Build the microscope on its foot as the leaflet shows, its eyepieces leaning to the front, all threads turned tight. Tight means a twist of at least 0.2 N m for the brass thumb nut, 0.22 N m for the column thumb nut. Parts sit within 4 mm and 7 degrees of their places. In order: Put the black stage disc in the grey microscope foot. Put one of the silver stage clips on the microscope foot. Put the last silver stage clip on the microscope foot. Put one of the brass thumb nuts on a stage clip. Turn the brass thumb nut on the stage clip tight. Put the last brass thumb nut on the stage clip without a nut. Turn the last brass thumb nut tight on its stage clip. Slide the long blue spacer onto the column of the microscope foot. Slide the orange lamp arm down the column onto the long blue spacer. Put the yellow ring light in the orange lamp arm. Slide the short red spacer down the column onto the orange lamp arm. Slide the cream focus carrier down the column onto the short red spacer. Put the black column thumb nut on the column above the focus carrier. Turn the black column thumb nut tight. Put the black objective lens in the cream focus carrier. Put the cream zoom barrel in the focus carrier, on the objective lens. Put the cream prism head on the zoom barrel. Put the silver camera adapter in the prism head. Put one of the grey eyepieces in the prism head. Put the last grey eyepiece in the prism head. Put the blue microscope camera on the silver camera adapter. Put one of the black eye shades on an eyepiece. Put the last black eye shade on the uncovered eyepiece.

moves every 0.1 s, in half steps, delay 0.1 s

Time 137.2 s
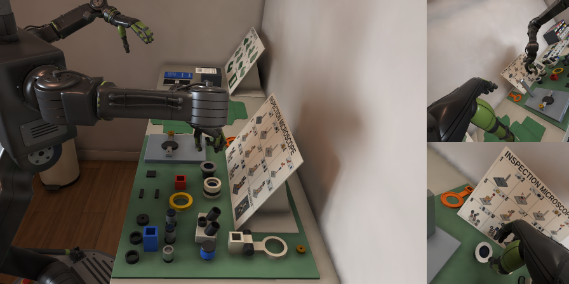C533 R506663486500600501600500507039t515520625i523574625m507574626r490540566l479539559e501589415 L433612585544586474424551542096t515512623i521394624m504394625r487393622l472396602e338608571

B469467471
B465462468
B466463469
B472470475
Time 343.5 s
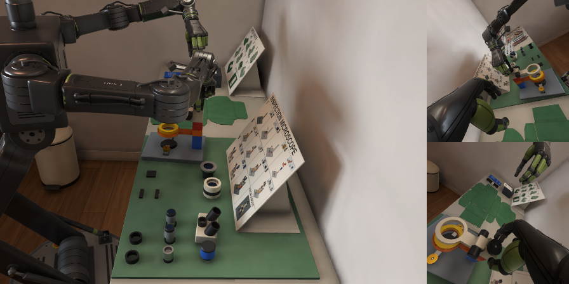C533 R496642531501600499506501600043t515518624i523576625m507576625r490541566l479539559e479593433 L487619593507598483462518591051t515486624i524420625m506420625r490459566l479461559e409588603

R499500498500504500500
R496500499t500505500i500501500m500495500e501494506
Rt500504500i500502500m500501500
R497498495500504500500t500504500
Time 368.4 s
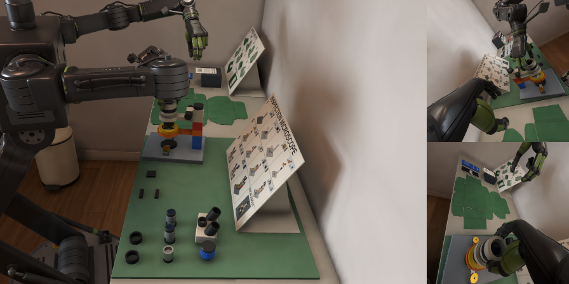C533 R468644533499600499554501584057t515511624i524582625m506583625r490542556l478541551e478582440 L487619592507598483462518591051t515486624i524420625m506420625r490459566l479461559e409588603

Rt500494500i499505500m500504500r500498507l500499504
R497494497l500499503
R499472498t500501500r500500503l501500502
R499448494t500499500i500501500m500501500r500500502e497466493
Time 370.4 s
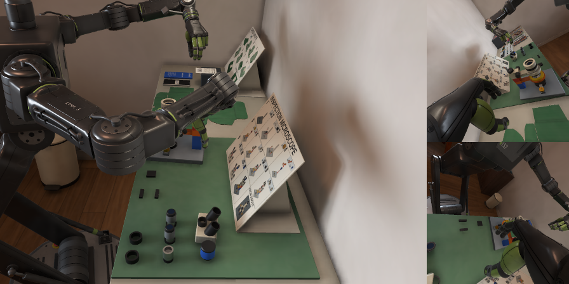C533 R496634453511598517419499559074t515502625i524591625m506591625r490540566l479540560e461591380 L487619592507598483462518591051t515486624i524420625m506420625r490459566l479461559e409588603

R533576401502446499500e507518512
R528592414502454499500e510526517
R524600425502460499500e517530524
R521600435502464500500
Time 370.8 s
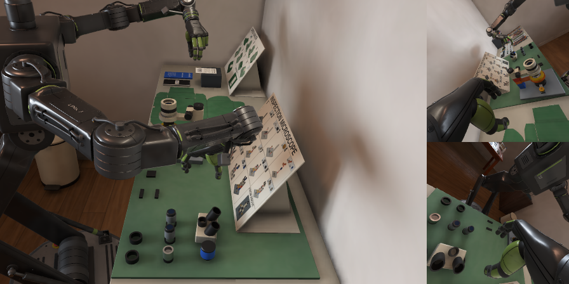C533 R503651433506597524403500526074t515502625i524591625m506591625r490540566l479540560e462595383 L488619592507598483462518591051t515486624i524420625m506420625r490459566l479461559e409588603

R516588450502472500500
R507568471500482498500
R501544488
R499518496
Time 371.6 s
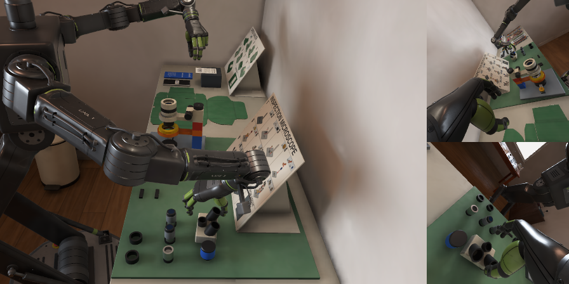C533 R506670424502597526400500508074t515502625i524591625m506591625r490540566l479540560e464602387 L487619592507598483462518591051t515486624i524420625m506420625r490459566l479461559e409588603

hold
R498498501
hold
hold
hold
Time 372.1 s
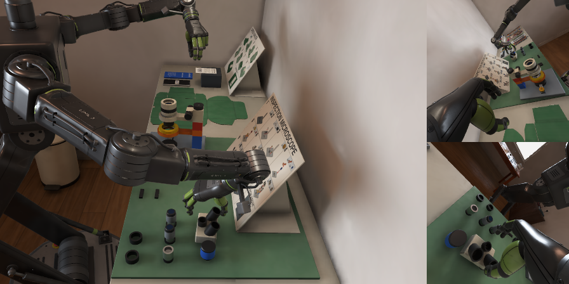C533 R506670424502597526400500508074t515502625i524591625m506591625r490540566l479540560e465602387 L487619592507598483462518591051t515486624i524420625m506420625r490459566l479461559e409588603

R500520502
R501542502
R501550502
R500546502
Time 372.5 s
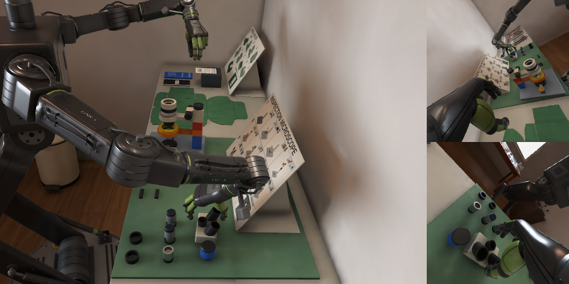C533 R507677424502597526400500508074t515502625i524591625m506591625r490540566l479540560e466605390 L487619592507598483462518591051t515486624i524420625m506420625r490459566l479461559e409588603

R498542500
R498536500
R498520500
hold
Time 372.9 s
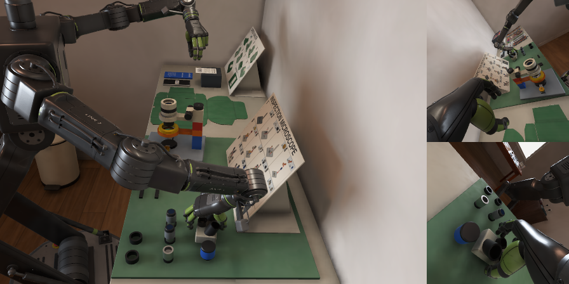C533 R507685424502597526400500508074t515502625i524591625m506591625r490540566l479540560e466609393 L487619592507598483462518591051t515486624i524420625m506420625r490459566l479461559e409588603

R498498500
Rt500505500i500494500m500494500
Rt500511500i500488500m500488500
Rt500511500i500488500m500488500
Rt500511500i500490500m500490500
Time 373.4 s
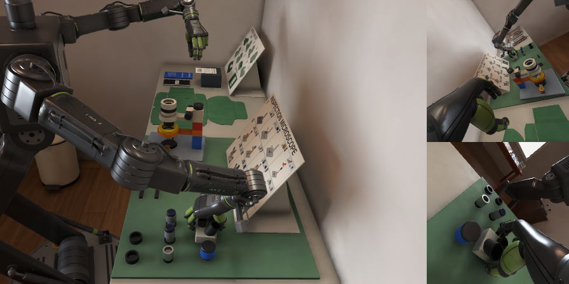C533 R507685424502597526400500508056t515510625i524581626m506581625r490540566l479540560e466610393 L487619592507598483462518591051t515486624i524420625m506420625r490459566l479461559e409588603

Rt500499500i500500499m501500500
Rt501513499i499494499m500495499r500500499l500500499
Rt502528495i499488498m500488496r500500497l500500497
Rt503538491i498482497m499482495l501500497
Rr500500497
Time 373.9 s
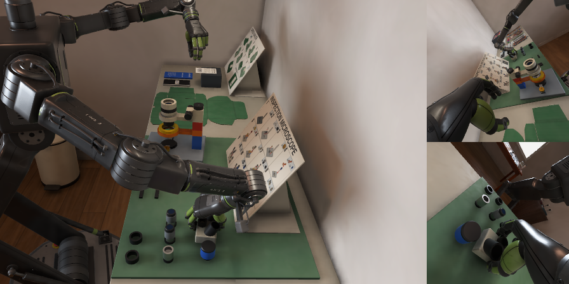C533 R507685424502597526400500508052t516512624i524580625m506580625r490540564l479540557e466610393 L488619592507598483462518591051t515486624i524420625m506420625r490459566l479461559e409588603

Rt502538490i498479496m499480494r500500497l501501498
Rl500500498
Rr500500497l500500498
Rr500500497l500500498
hold
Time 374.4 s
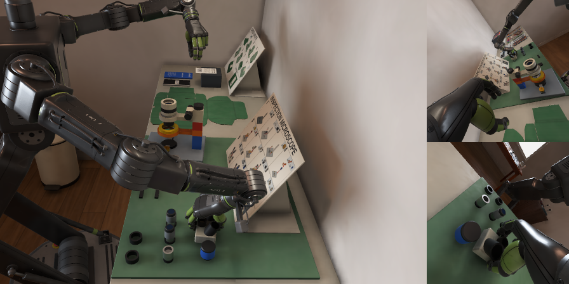C533 R507685424502597526400500508052t515513625i523579625m506580625r490540560l479540554e466610393 L487619592507598483462518591051t515486624i524420625m506420625r490459566l479461559e409588603

Rr500501497l500501498
hold
R499496498
Rt502536491i499480497m500480495r500501499l500501498
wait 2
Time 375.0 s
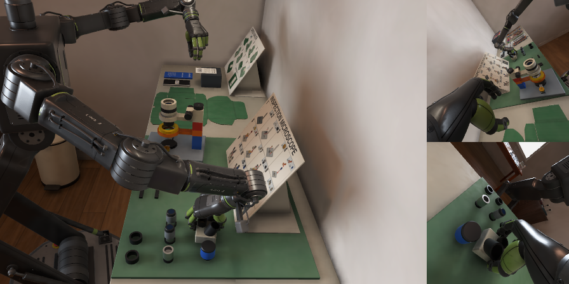C533 R507685424502597526400500508052t515513625i523579625m506579625r490541557l478541551e466609393 L487619592507598483462518591051t515486624i524420625m506420625r490459566l479461559e409588603

R498472500t502534492i499481497m499482495r499501499e501482494
R496448501t502533492i499483497m499483495
R495432505500502500500t502531493r499501499
R493430511498510500500t502530494m500484496
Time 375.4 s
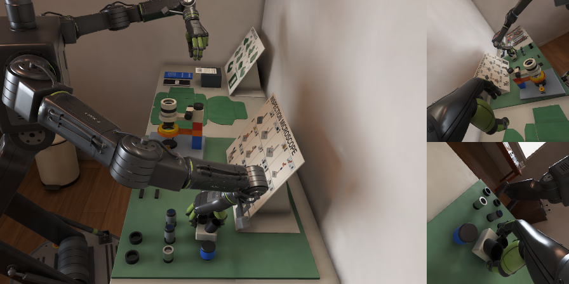C533 R507679424502597526400500508052t515512625i524579625m506579625r490542556l478542551e465605390 L488619592507598483462518591051t515486624i524420625m506420625r490459566l479461559e409588603

R490436535498528501500i498484498
R483448558495546503500
R479454573493556504500e488482479
R478454579493562504500e488480479
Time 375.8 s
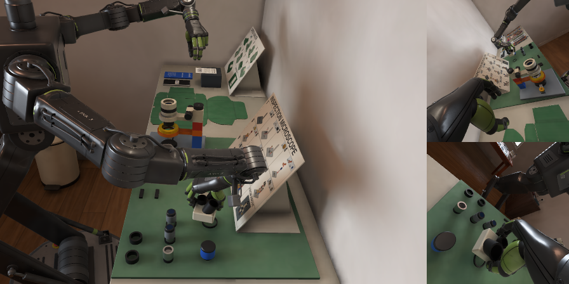C533 R505667433507597522405500532052t515512625i524579626m507579625r490543556l478542551e463600384 L488619592507598483462518591051t515486624i524420625m506420625r490459566l479461559e409588603

R477454583493564504500e491484484
R479454583493566504500t502532493i499483497e490484483
R479454583495566505500e496482491
R479454581495564505500t502533492m499483495
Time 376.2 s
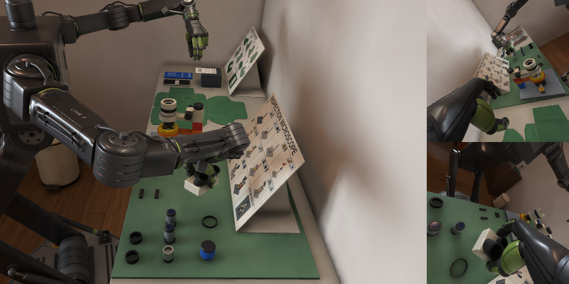C533 R500656453511599510435499576052t515512625i524579626m507579625r490543556l478542551e460597380 L487619592507598483462518591051t515486624i524420625m506420625r490459566l479461559e409588603

R479452581496564507500
R479454581496566507500
R481454582499566506500
R481454582501566506500
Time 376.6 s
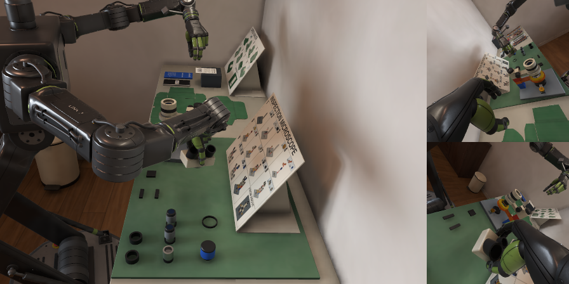C533 R496647470509600503478499598052t515512624i524579626m507579625r490543556l478542551e462592382 L488619592507598483462518591051t515486624i524420625m506420625r490459566l479461559e409588603

R479454579500564508500e526464531
R480454576500562508500t503532494m499484496e528460539
R483458572500560508500e530464548
R485462566500556508500
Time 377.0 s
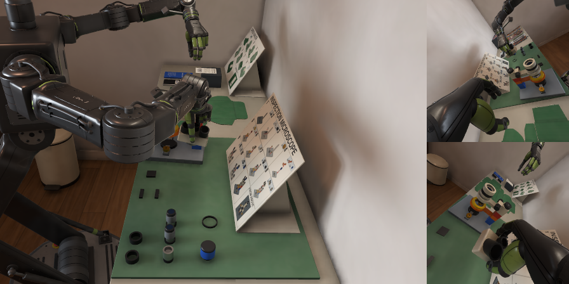C533 R492638486504600500523499597052t515512625i524579626m506579625r490543556l478542551e467585390 L487619592507598483462518591051t515486624i524420625m506420625r490459566l479461559e409588603

R488468553501546506500t503531494i498484497
R489474537501532502500
R494484517502518500500
Rt502534492i499483497
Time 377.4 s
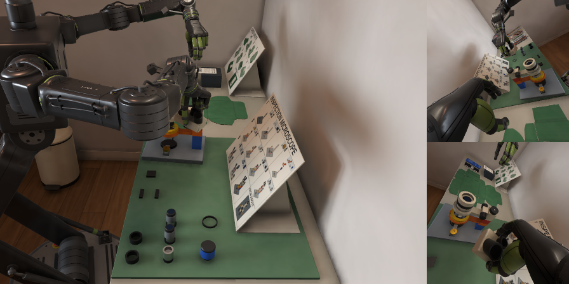C533 R490634495501600500546500589052t516511625i523579626m506578625r490543556l478542551e471581397 L487619592507598483463518591051t515486624i524420625m506420625r490459566l479461559e409588603

Rt502535492m500484495
hold
Rm499483495
Rm499483495
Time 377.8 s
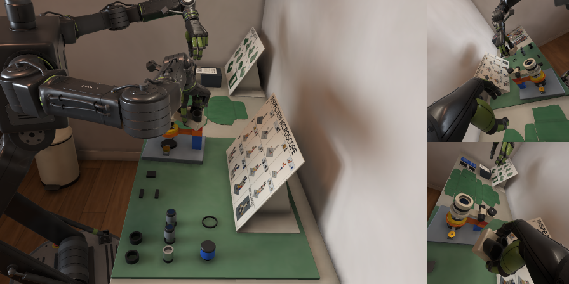C533 R490634495501600500546500589052t516512625i524578626m506578625r490543556l478542551e471581397 L487619592507598483462518591051t515486624i524420625m506420625r490459566l479461559e409588603

Rt501535492
R497498497
hold
hold
hold
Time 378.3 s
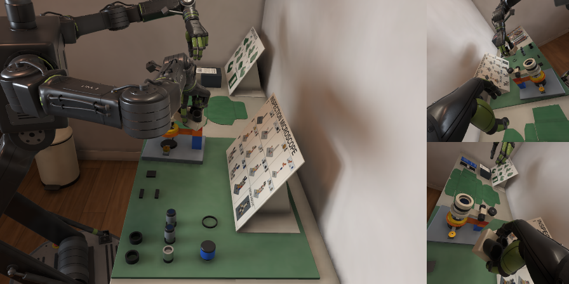C533 R490634495500600500546500589052t515512625i524578626m506579625r490543556l478542551e471581397 L487619592507598483462518591051t515486624i524420625m506420625r490459566l479461559e409588603

B500502498
B498509490
B496520478
B494532466
B493542456
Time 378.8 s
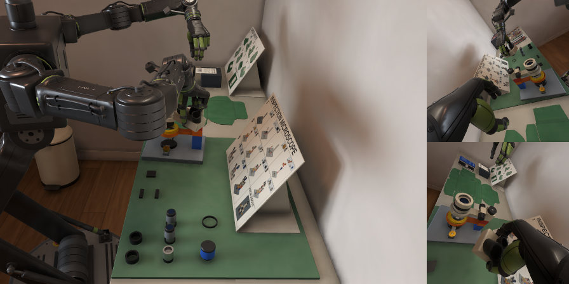C533 R489634494500600501550499586052t515512625i524578626m506579625r490543556l478542551e462581398 L490619591506598483467517593051t515486624i524420625m506420625r490459566l479461559e412588608

B491550448
B491555442
B491558439
B491559438
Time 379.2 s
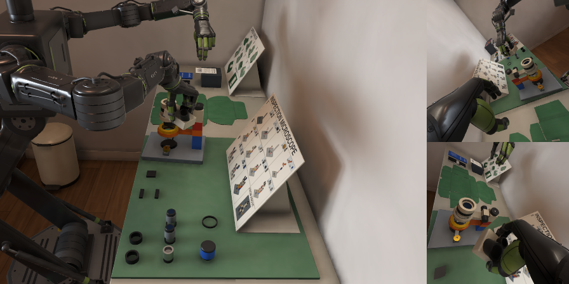C533 R478634497501600500565500576052t515512625i524578626m506579625r490543556l478542551e438581406 L497619592503598482484518597051t515486624i524420625m506420625r490459566l479461559e424588620

B491557439
B492553443
B492547449
B493540458
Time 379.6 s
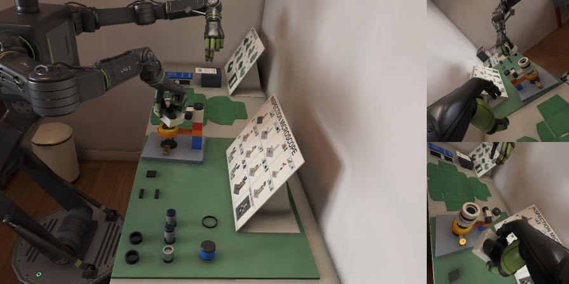C533 R471634500500600500576500565052t515512625i524578626m506579625r490543556l478542551e414581417 L505619591500598482499518598051t515486624i524420625m506420625r490459566l479461559e437588631

B495530469
B497519480
hold
R497498493
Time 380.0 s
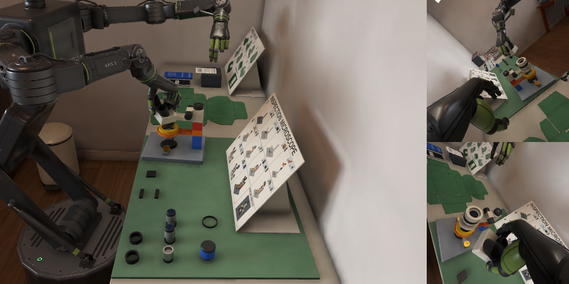C533 R467634503500600500581500558052t515512625i524578626m506579625r490543556l478542551e405581423 L509619590498598482508518598051t515486624i524420625m506420625r490459566l479461559e443588634

hold
hold
hold
hold
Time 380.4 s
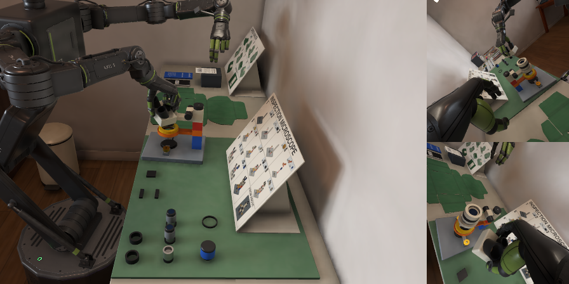C533 R467634501500600500581500558052t515512625i524578626m506579625r490543556l478542551e406581423 L508619589498598482507518598051t515486624i524420625m506420625r490459566l479461559e443588635

hold
hold
hold
R498492518496512499500
